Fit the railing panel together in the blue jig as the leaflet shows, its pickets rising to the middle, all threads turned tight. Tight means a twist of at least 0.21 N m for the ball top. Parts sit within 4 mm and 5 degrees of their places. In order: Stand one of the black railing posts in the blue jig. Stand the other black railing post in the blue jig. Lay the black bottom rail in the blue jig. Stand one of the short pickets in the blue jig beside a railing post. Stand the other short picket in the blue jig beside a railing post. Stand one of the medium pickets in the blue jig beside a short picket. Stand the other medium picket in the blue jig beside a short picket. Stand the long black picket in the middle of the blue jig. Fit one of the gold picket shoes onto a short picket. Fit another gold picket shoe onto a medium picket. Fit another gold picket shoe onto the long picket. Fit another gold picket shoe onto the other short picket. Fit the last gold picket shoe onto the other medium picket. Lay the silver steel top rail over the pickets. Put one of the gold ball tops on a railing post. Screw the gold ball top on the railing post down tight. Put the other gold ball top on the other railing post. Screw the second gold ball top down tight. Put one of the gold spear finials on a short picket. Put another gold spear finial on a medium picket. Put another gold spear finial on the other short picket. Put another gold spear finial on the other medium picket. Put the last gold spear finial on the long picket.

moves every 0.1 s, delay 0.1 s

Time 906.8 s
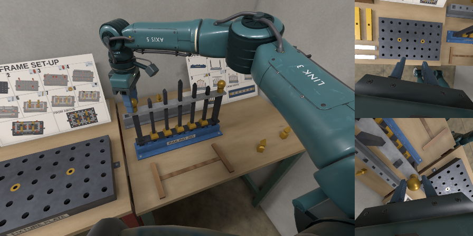C542 R466587355500600501496501400041e536527327 L409563288494594534598500518043e373521206 E479542

R501501500500450500500
R501501500500449500500
R500500500500448500500
R500500500501448500500
R500500500501448500500
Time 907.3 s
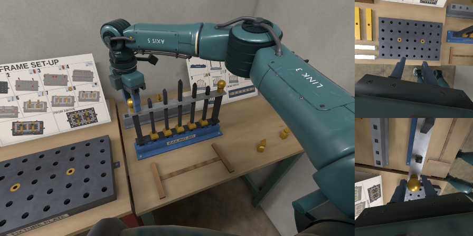C542 R466587355500600500577500436041e537529328 L409563288494594534598500518043e373521206 E479542

R501500500501448500500
R500500500500448500500
R500501500500448500500
R500500500501449500500e501499500
R500500500501452500500
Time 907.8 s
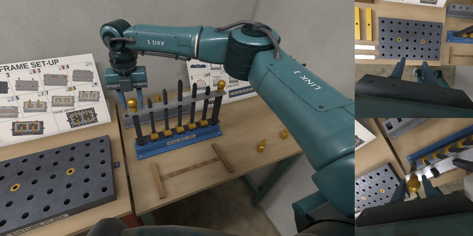C542 R466587355500600500596500527041e537531328 L409563288494594534598500518043e373521206 E479542

R500500500500469500500
hold
hold
R500500500500500500486
hold
